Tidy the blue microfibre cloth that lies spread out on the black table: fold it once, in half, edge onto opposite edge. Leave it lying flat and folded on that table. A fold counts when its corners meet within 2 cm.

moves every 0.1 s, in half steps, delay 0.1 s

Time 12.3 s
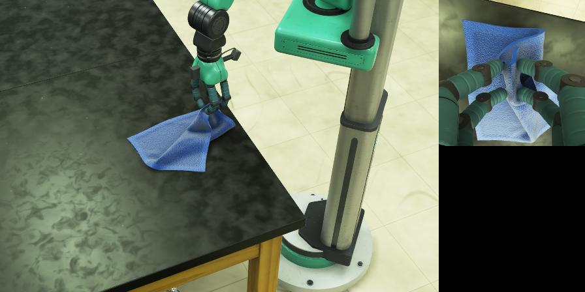C544 R494761563501600498559498420013t518484646i518513646m482513646r482486646e527640597

R479494423500462500500t500494500
R477498423500462500500i500504500
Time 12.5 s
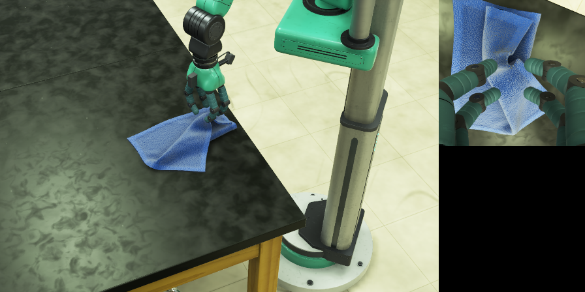C544 R491760553501600499572498430031t518476647i518523647m482523646r482477646e527642594

R477502423501462502500
R477508423501462502500
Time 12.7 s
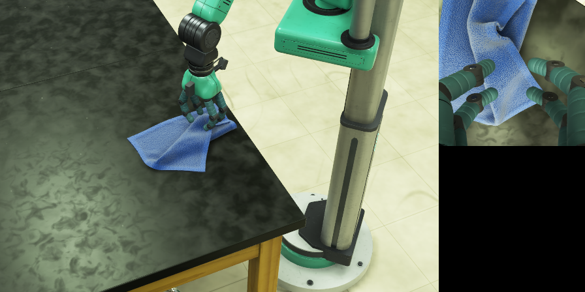C544 R490760548501600499579499438034t518475647i518525647m482524646r482475647e526646590

R479516425501462502500
R479522423498462501500
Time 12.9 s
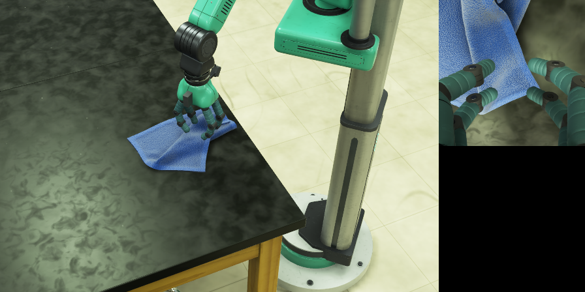C544 R487760538501600500588499452034t518475646i518525647m482525646r482475647e525651586

R481526431498466501500
R484526440499472502500
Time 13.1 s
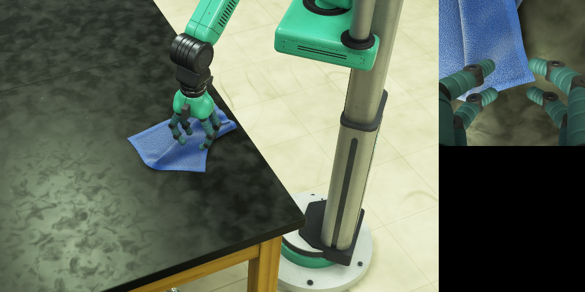C544 R485763530501600500593499464034t518475646i518525647m482525647r482475647e524657581

R486522456501478502500
R491514469500486500500
